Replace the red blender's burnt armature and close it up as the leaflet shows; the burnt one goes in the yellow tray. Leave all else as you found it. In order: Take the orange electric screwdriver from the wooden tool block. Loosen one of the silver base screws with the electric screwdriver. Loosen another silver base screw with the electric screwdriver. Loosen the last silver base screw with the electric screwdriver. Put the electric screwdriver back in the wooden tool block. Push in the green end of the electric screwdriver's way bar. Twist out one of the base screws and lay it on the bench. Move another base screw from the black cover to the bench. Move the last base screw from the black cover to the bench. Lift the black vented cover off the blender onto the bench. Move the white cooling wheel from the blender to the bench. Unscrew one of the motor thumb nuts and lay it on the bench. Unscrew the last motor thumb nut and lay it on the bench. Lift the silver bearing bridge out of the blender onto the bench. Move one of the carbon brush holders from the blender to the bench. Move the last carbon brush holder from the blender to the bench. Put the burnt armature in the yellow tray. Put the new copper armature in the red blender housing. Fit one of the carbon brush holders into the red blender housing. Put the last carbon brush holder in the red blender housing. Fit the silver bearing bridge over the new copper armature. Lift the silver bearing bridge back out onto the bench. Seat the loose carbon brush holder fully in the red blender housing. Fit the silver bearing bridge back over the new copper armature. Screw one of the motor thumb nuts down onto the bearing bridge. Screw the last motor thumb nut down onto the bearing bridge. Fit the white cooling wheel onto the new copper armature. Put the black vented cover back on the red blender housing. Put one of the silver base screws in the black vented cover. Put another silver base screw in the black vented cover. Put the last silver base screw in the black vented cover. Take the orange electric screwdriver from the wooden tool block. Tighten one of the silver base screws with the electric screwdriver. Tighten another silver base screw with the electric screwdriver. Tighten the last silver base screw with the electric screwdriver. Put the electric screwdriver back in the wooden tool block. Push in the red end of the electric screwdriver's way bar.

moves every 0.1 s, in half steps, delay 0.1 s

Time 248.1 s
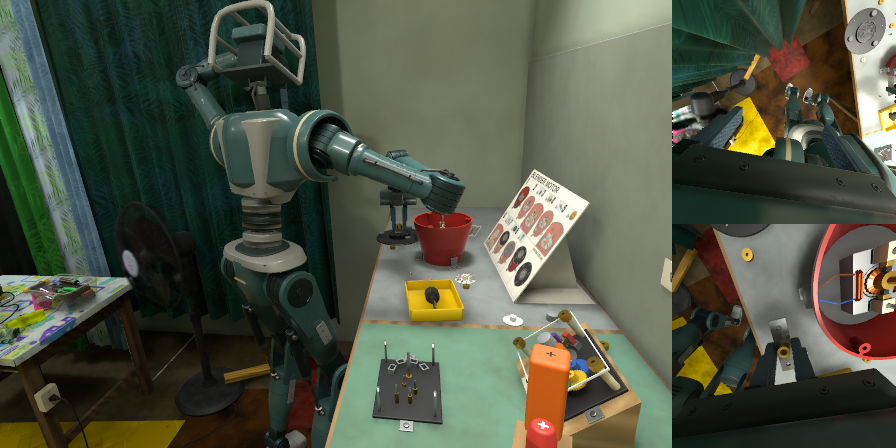C518 R545606547500600500598500478022e559562474 L444512621499600500569501428110e373479622

R594462512500498500500
R598476514
R598488514
R593496513499500498500
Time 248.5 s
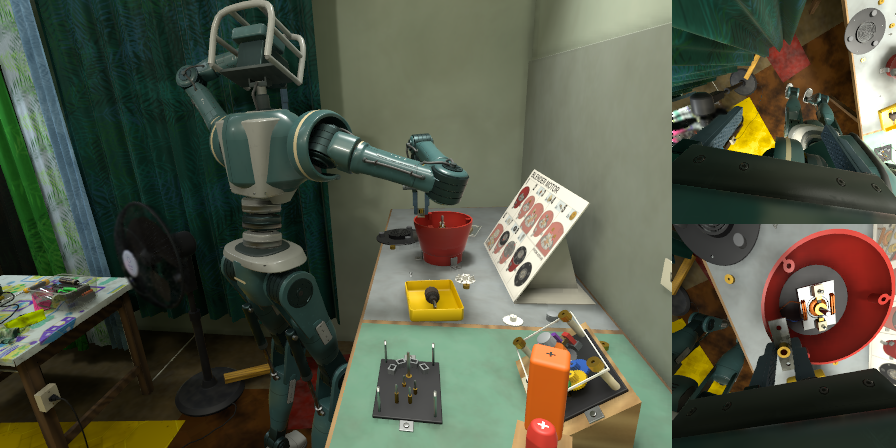C518 R564597550499600500598501479022e562557476 L444512621499600500569501428110e372479622

R566512509
R538524506
R517522503
R506510501
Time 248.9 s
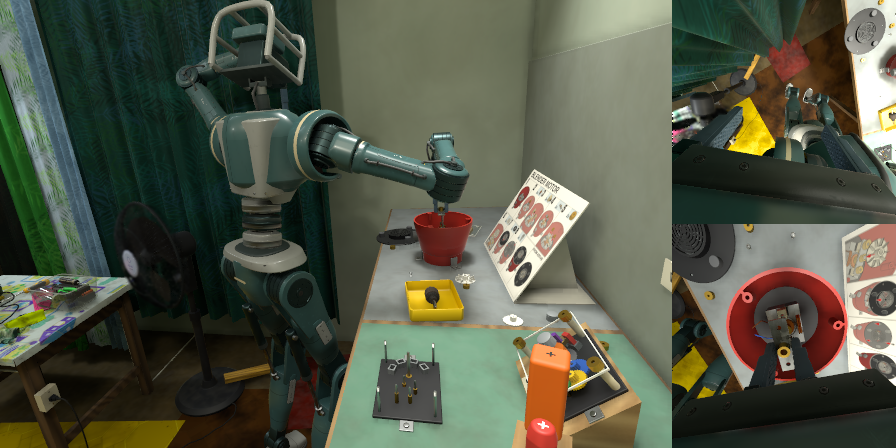C518 R579599552500600500598500479022e563558480 L444512621499600500569501428110e372479622

hold
hold
hold
R500504500
R500508500
